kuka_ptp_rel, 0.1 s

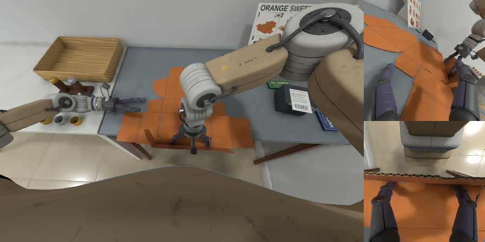R joints 92 -9 -110 101 -68 2 110, 243 -23 820, -11 0 -99, 1 100 0, 126, tips 0 -73 146, 0 72 146. L joints 42 51 -72 70 -26 60 159, 399 201 861, 12 -99 -12, -77 -17 61, 126, tips 0 74 146, 0 -74 147. Torso joints 490. Base. Head 3 63. Camera 85 5 1339, 45 2 -89, 4 -100 0

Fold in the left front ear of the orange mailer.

R: PTP_REL {A1 -0.52, A2 -0.09, A3 -0.48, A4 -0.58, A5 0.29, A6 -0.36, A7 -0.48}
R: GRIP(126.0)
L: PTP_REL {A1 0.77, A2 -0.55, A3 -0.68, A4 -0.90, A5 -0.29, A6 0.28, A7 -0.34}
